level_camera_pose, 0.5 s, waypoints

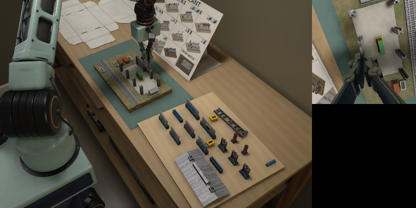R -52 771 960, 0 100 0, -84 -1 -54, 2. Base. Camera 871, -2 73 68, 100 2 0
R487693490500600500416499446002 B500500500

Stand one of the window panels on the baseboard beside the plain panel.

R487696490500600499416499446000 B500501500
